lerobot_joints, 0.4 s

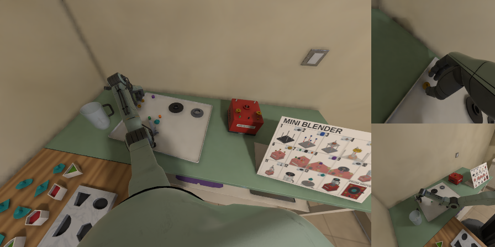R joints 0 57 58 -22 -85 34, 877 -68 59, 0 -1 -100, 79 -62 0, 31, tips 20 31 149, 31 81 150, 8 81 150, -13 49 79. Torso joints 500. Base. Head -29 49. Camera 99 -37 627, 57 -31 -76, -48 -88 0
{"j1.pos": 0.5, "j2.pos": 57.4, "j3.pos": 57.6, "j4.pos": -22.0, "j5.pos": -84.5, "j6.pos": 33.7, "grip.pos": 27, "thumb_x.pos": 19.8, "thumb_y.pos": 31.1, "thumb_z.pos": 148.9, "index_x.pos": 31.3, "index_y.pos": 81.2, "index_z.pos": 150.1, "middle_x.pos": 8.4, "middle_y.pos": 80.8, "middle_z.pos": 149.8, "ring_x.pos": -13.5, "ring_y.pos": 48.6, "ring_z.pos": 79.3, "t1.pos": 500.5, "forward.pos": 0.0, "left.pos": 0.0, "turn_left.pos": 0.0, "pan.pos": -28.6, "tilt.pos": 49.3}

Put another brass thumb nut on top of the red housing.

{"j1.pos": 0.5, "j2.pos": 57.4, "j3.pos": 57.5, "j4.pos": -22.0, "j5.pos": -84.4, "j6.pos": 33.7, "grip.pos": 27, "thumb_x.pos": 19.9, "thumb_y.pos": 31.2, "thumb_z.pos": 149.0, "index_x.pos": 31.2, "index_y.pos": 81.2, "index_z.pos": 150.0, "middle_x.pos": 8.4, "middle_y.pos": 81.2, "middle_z.pos": 149.7, "ring_x.pos": -13.5, "ring_y.pos": 48.1, "ring_z.pos": 79.2, "t1.pos": 498.4, "forward.pos": 0.0, "left.pos": 0.0, "turn_left.pos": 0.0, "pan.pos": -28.6, "tilt.pos": 49.3}
